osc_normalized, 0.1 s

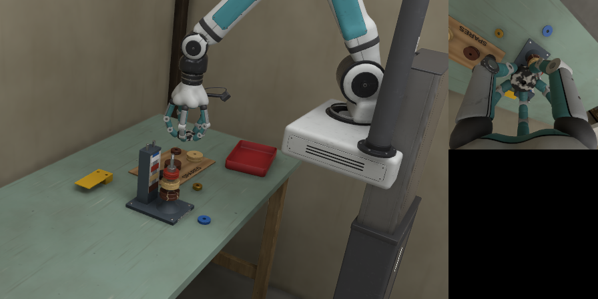R 457 204 232, 0 1 -100, 27 96 1, 45, tips 0 -31 146, 29 -10 146, 18 24 146, -18 25 146, -28 -9 146. Camera -269 1315 789, 43 -80 -41, -85 -52 12

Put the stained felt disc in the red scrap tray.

[0.000, -0.143, -0.034, 0.000, 0.000, 0.000, 0.61, 0.000, 0.000, 0.000, 0.000, 0.000, 0.000, 0.000, 0.000, 0.000, 0.000, 0.000, 0.000, 0.000, 0.000, 0.000]
